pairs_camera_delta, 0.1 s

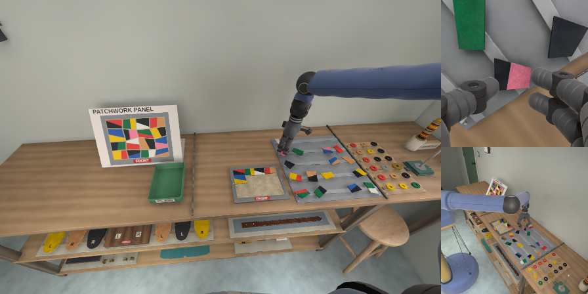R 348 1 944, 0 70 71, -57 58 -58, 34, tips 0 -29 177, 15 27 178, -15 28 178. Base. Head -5 45. Camera 725, 0 -71 -71

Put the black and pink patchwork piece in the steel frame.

position x=+0 y=+11 z=+10 rotation rx=-0.1 ry=-0.4 rz=-0.3 thumb thumb_x=+0 thumb_y=+1 thumb_z=+0 middle middle_x=+0 middle_y=+0 middle_z=+0 | base forward=+0 left=+0 turn_left=+0.0
